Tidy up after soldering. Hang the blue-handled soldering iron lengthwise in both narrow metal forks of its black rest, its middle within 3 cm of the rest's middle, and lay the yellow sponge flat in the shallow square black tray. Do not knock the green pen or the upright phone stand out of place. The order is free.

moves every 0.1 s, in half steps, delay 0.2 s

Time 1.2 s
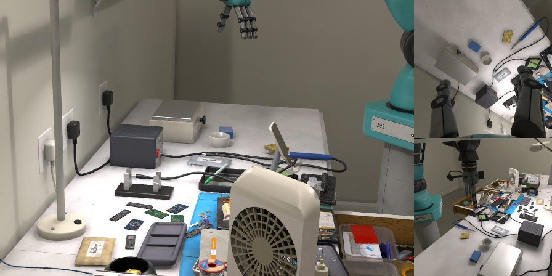C518 R519579722500600500562500421106t500436622i519562623m500562623r481562623

hold
R506508498t500503500i500496500m500496500r500496500
R514520497500502500500t500507500i500493500m500493500r500493500
R527540492500506500500t500510500i500490500m500490500r500490500
R540558487500508500500t500511499i500490499m500490499r500490499
R551572483500508500500t500509499i500490499m500490499r500490499
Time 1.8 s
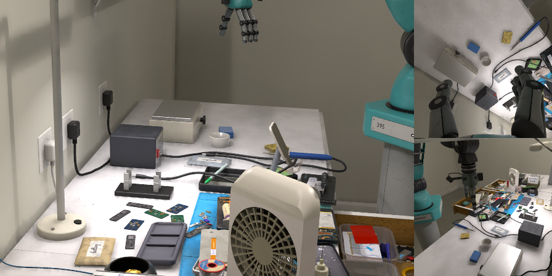C518 R523585721500600500560500420095t500444622i519554624m500554624r481554624

R558582482500510500500t500508500i500490500m500490500r500490500
R560584484500512500500t500506500i500489500m500489500r500489500
R560584484500512500500t500506500i500494500m500494500r500494500
R558586482500510500500t500507500i500495500m500495500r500495500
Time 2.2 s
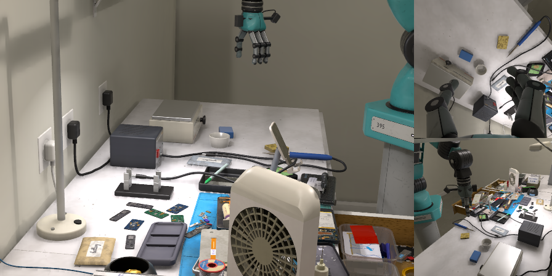C518 R534600717500600500554500416076t500452622i519543623m500543623r481543623

R556586483500512500500t500508499
R556586483500512500500t500505500i500494500m500494500r500494500
R556588483500508500500t500498500i500499500m500499500r500499500
R552586485500504500500t500499500
